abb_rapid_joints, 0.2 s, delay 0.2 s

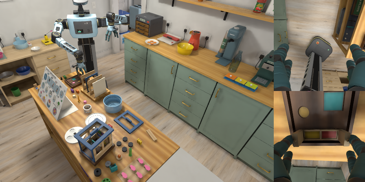R joints 83 13 -105 61 -89 71 18, 562 -72 76, 3 -1 -100, -85 -52 -2, 100, tips 19 -54 130, 19 62 130, -19 66 131, -19 -66 131. L joints 111 65 -83 109 -73 111 -7, 414 282 379, 0 0 -100, 57 -82 0, 112, tips 19 66 131, 19 -66 131, -19 -66 131, -19 66 131. Torso joints 724. Base. Camera 2168 66 1100, -74 22 -63, 25 97 4
T_ROB_R: MoveAbsJ [82.9,12.6,-105.3,60.5,-89.4,71.2,17.8], vmax, fine, tool0;
T_ROB_R: g_MoveTo 100.1;
T_ROB_R: Set_thumb [18.6,-54.5,130.5];
T_ROB_R: Set_index [18.6,61.8,130.0];
T_ROB_R: Set_middle [-18.6,65.8,131.2];
T_ROB_R: Set_ring [-18.6,-65.7,131.2];
T_ROB_L: MoveAbsJ [110.7,64.7,-83.4,108.9,-72.5,110.7,-7.2], vmax, fine, tool0;
T_ROB_L: g_MoveTo 111.7;
T_ROB_L: Set_thumb [18.6,66.1,131.0];
T_ROB_L: Set_index [18.6,-66.1,131.0];
T_ROB_L: Set_middle [-18.6,-66.1,131.0];
T_ROB_L: Set_ring [-18.6,66.1,131.0];
Set_torso [723.7];
Set_base [0.0,0.0,0.0];

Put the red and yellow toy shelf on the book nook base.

T_ROB_R: MoveAbsJ [83.2,10.4,-107.0,60.0,-91.4,71.9,20.2], vmax, fine, tool0;
T_ROB_R: g_MoveTo 85.5;
T_ROB_R: Set_thumb [18.6,-48.4,131.5];
T_ROB_R: Set_index [18.6,53.3,132.1];
T_ROB_R: Set_middle [-18.6,65.7,131.2];
Set_base [0.0,0.2,0.0];
